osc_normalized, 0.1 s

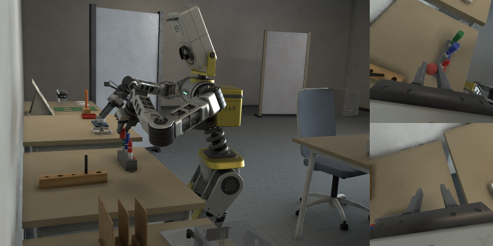R 467 -320 201, 63 11 -77, 17 -99 0, 44. L 380 17 193, 27 -58 -77, -91 -42 0, 25. Base. Camera 447 1745 547, -19 -97 -18, -98 18 4

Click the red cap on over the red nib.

[0.000, 0.000, 0.000, 0.000, 0.000, 0.000, 0.20, -0.046, -0.097, -0.007, 0.000, 0.000, 0.000, 0.99, 0.000, 0.000, 0.000]
